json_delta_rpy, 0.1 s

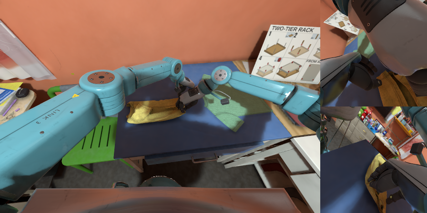R 470 -119 837, 0 6 -100, -12 99 6, 0, tips 11 45 122, 22 52 124, 3 56 126. L 570 -128 823, -4 9 -100, -37 92 10, 25, tips 15 -27 125, 21 -68 125, 4 -67 125. Base. Head 0 55. Camera 155 0 1314, 57 0 -82, 0 -100 0

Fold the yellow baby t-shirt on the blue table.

{"left": {"position": {"x": -0.9, "y": 1.4, "z": -6.3}, "rotation": {"roll": 0.2, "pitch": 0.0, "yaw": -0.4}, "grip": 0.34, "thumb": {"thumb_x": 0.5, "thumb_y": -9.8, "thumb_z": 0.7}, "index": {"index_x": -0.1, "index_y": 11.2, "index_z": -0.1}, "middle": {"middle_x": -0.1, "middle_y": 9.0, "middle_z": 0.0}}}
